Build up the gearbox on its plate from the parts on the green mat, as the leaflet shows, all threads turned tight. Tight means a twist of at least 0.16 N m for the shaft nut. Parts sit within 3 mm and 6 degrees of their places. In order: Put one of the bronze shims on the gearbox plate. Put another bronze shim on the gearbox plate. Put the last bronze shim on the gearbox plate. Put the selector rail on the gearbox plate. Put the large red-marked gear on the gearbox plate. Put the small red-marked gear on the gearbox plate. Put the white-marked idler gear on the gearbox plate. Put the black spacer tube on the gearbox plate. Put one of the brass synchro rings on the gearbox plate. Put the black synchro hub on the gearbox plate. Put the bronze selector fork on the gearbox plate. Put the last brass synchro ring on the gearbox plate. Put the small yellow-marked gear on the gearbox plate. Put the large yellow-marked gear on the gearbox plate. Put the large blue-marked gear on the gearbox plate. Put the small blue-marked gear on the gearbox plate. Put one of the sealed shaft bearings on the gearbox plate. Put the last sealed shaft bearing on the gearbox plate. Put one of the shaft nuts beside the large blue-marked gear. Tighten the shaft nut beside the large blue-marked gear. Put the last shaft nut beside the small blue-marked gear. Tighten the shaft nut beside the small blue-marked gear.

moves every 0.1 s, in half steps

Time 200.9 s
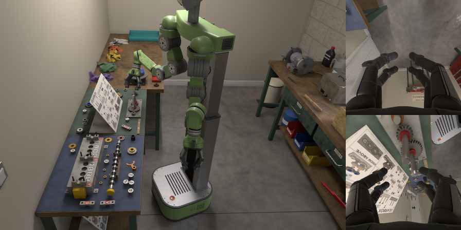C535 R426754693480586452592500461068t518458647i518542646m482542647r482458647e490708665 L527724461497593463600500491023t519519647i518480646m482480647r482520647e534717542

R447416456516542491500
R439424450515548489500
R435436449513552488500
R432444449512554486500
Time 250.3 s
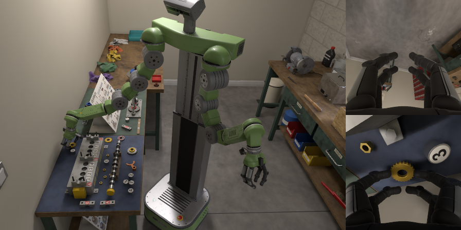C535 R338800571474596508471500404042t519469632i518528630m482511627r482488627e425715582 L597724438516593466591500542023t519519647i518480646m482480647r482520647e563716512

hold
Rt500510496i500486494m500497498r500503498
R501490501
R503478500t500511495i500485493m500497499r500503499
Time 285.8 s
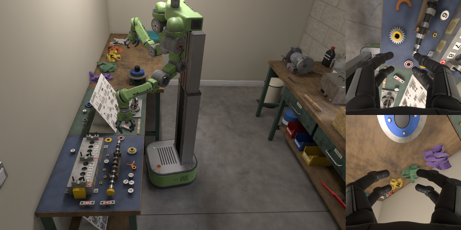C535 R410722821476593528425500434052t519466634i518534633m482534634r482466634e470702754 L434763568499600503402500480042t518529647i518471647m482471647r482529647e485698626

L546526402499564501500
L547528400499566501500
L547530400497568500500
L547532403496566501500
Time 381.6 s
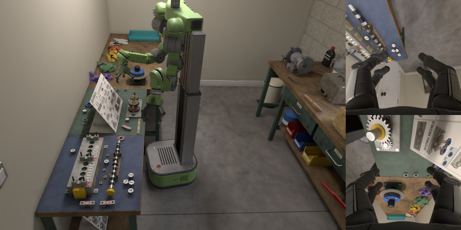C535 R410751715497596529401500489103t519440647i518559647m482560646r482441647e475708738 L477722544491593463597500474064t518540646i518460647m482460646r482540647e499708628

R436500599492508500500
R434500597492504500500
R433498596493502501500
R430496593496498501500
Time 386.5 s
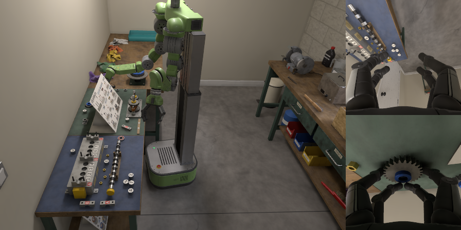C535 R351798736454589503492499400077t518453646i518546646m482505639r482494639e455723740 L477722544491593463597500474064t518540646i518460647m482460646r482540647e499708628

Rt500547485i500436472m500470479r500531479
R501500501501500501500t500546486i500436473m500470481
R501498501
R501494501m500470479
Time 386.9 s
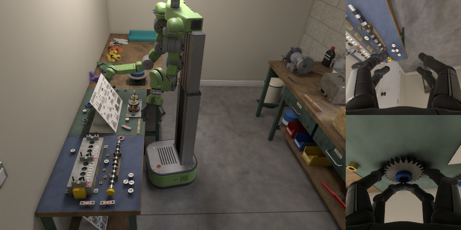C535 R351798736453588503492499400075t519455646i518546646m482504639r482495640e455723740 L477722544491592463597500474064t518540646i518460647m482460646r482540647e499708628

R501486501
R500480500
R497480500
hold
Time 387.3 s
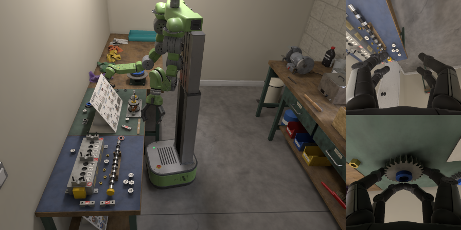C535 R351796736453588504492500400075t519455646i518546646m482504639r482495640e456723740 L476722544491592463597500474064t518540646i518460647m482460646r482540647e499708628

R504490502
hold
R501494501
R501496501
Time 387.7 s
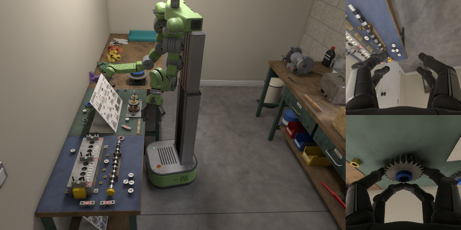C535 R351796736453588504492500400075t519455646i518546646m482504639r482495640e456723740 L477722544491592463597500474064t518540646i518460647m482460646r482540647e499708628

R505492506500504497500
R511486512500508494500
R513478520499512493500
R520470528498518491500
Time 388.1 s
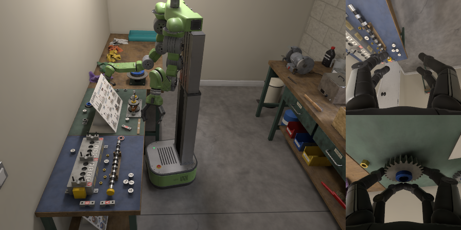C535 R353793740458590506485500401075t519455646i518546646m482504639r482495640e456723741 L476722544491592463597500474064t518540646i518460647m482460646r482540647e499708628

R525460534498524489500
R529452535496530487500
R530446533498534489500
R528444528498538491500
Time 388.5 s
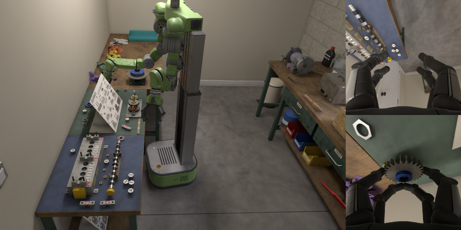C535 R360784747467594513463500407075t519455646i518546646m482504639r482495640e457721741 L477722544491592463597500475064t518540646i518460647m482460646r482540647e499708628

R529442523497538494500
R529438517499538496500
R528438510501538499500
R530438503501538501500
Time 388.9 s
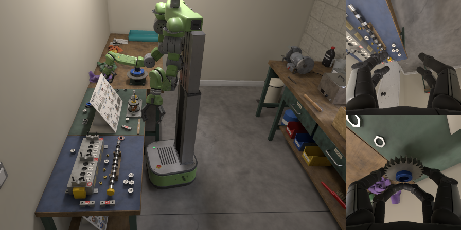C535 R366772750473594520439500421075t519455646i518546646m482504639r482495640e459720741 L476722544491592463597499475064t518540646i518460647m482460646r482540647e499708628

R533438497501538501500
R537436490504538502500
R543436482506538503500
R552434471506536503500
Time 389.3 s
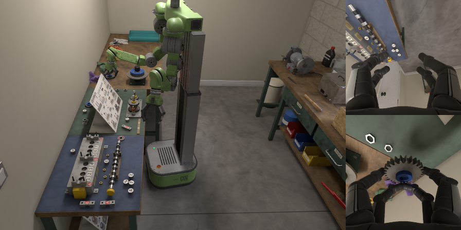C535 R374759747478593529419500441075t519455646i518546646m482504639r482495640e462718740 L476722544491592463597499475064t518540646i518460647m482460646r482540647e499708628

R564438458506534503500
R573442447506530503500
R579454439507524502500
R583466430507516502500
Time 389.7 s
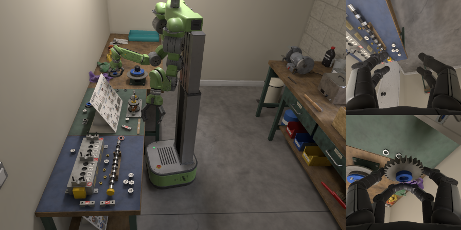C535 R390748735482591537409500458075t519455646i518546646m482504639r482495640e469714738 L477722544491592463597499475064t518540646i518460647m482460646r482540647e499708628

R583478428506510500500
R583486428504504502500
R584494426503500500500
R586498425503498500500
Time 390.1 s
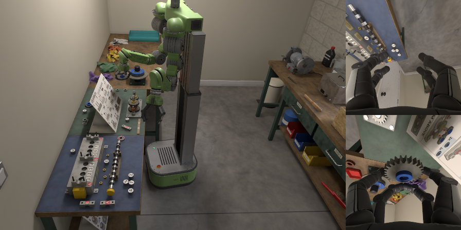C535 R407746719482589541408499460075t519455646i518546646m482504639r482495640e476711739 L477722544491593463597500475064t518540646i518460647m482460646r482540647e499708628

R584504426503496500500i501437473m500469478
R584510426503494500500
R581518429501492499500
R575524434501492499500i501437473r500531477
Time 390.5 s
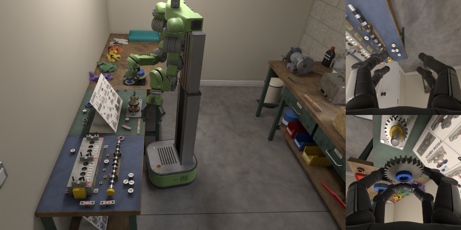C535 R424749703479588542410500455075t519455646i518546646m482504640r482495640e479707740 L477722544491593463597500475064t518540646i518460647m482460646r482540647e499708628

R558532450501494499500i501437473
R538534468500496500500i501437473
R519522485499496499500i501437473
R507506496499498499500i501437472
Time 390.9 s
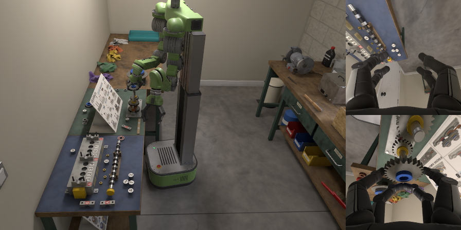C535 R430755697478588542412500453075t519455646i518546646m482504640r482495640e479709739 L477722544491593463597500474064t518540646i518460647m482460646r482540647e499708628

Ri501437472
Ri501437473
Ri501437473
Ri501437472
R503504503501500501500i502437472
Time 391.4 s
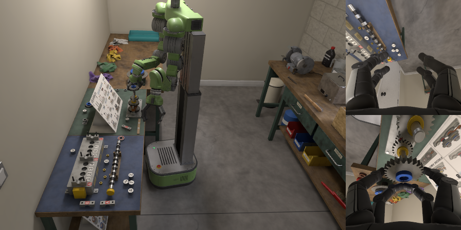C535 R430755697478588542412500453075t519455646i518546646m482504640r482495640e479709739 L477722544491593463597500474064t518540646i518460647m482460646r482540647e499708628

R504516504504500504500i502437472e501506501
R504522504505500506500i502437472e501504501
R506520503i502437473e501504501
R504516502i502437472e501504501
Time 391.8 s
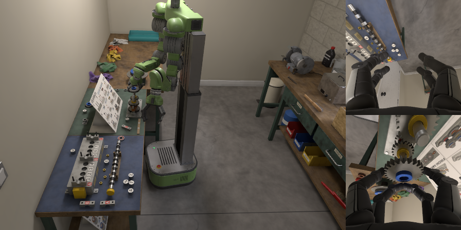C535 R431759697476586544412499453075t519455646i518546646m482504640r482495640e479710739 L477722544491593463597500475064t518540646i518460647m482460646r482540647e499708628

R503514503i502437472e501504501
R501522501i502437473
R501532501i502437472
R501536501i502437473
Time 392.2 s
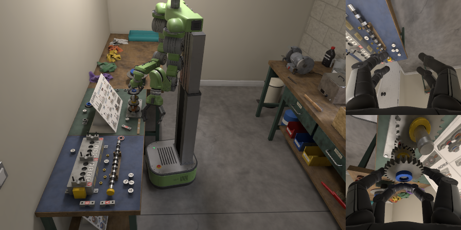C535 R431765697476586544412499453075t519455646i518546646m482504640r482495640e479713739 L477722544491593463597500475064t518540646i518460647m482460646r482540647e499708628

R501532501i502437473
R501526501i502437473
R503520503i502437473
R501512501i502437473
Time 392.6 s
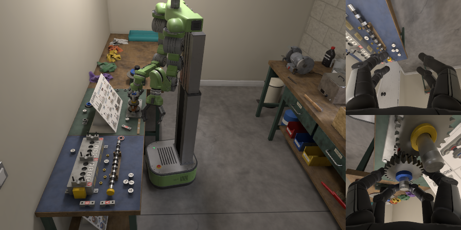C535 R431772697476586544412499453075t519455646i518546646m482504640r482495640e479717739 L477722544491593463597500474064t518540646i518460647m482460646r482540647e499708628

R501504501i502437473
Ri502437472
Ri502437473
Ri502437473
R503502503t500524496i501464493m500483490r500518490
Rt501500500i500500501m500499500r500501500
